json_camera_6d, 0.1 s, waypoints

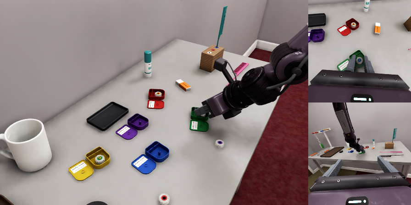R 615 -60 534, -97 -3 23, 21 -47 85, 110. L 139 20 740, -44 27 86, 78 -36 51, 24. Camera 477, 1 -81 -59
{"right": {"position": [0.615, -0.060, 0.534], "rotation": [-0.082, -0.880, -0.467, 0.212, -0.473, 0.855], "gripper": 0.110}, "left": {"position": [0.139, 0.020, 0.740], "rotation": [-0.446, -0.893, 0.057, 0.781, -0.357, 0.513], "gripper": 0.024}}

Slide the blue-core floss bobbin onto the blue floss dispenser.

{"right": {"position": [0.615, -0.059, 0.534], "rotation": [-0.083, -0.880, -0.468, 0.212, -0.474, 0.854], "gripper": 0.110}, "left": {"position": [0.139, 0.020, 0.740], "rotation": [-0.446, -0.893, 0.060, 0.781, -0.356, 0.514], "gripper": 0.024}}
